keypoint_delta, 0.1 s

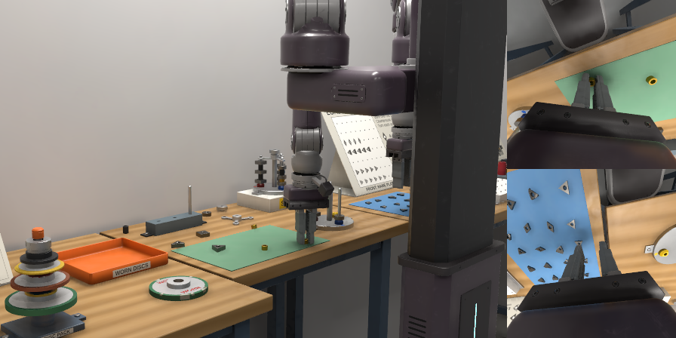R 404 356 1807, 0 100 0, -71 0 -71, 30. L 121 429 1518, 0 100 0, -97 0 -25, 12. Base. Camera 446, 0 17 98, 100 0 0

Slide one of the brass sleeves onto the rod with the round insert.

R500500500 L501490500512499505489499499 B500500500
